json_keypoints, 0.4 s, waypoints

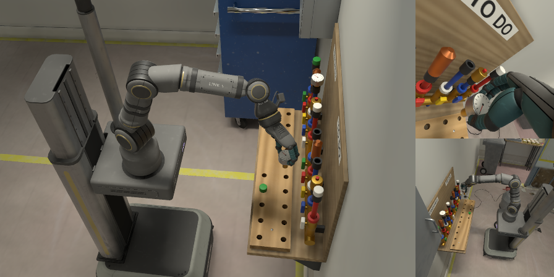R 543 -86 293, 5 -5 -100, 68 -73 7, 35, tips 13 14 105, 20 62 105, 5 62 105. Base. Camera 516 -925 1348, -15 64 -76, 99 15 -7
{"arm": {"points": [537.6, -79.6, 413.1, 524.2, -65.7, 291.5, 562.0, -105.7, 295.2], "thumb": [13.2, 14.5, 104.5], "index": [20.0, 62.3, 105.3], "middle": [5.1, 62.0, 105.4]}, "base": [0.0, 0.0, 0.000]}

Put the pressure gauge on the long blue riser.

{"arm": {"points": [613.3, -82.7, 476.5, 605.5, -74.3, 355.4, 633.1, -103.6, 358.3], "thumb": [14.0, 28.4, 102.2], "index": [19.3, 56.8, 104.5], "middle": [5.0, 54.0, 103.4]}, "base": [0.1, -0.2, 0.000]}
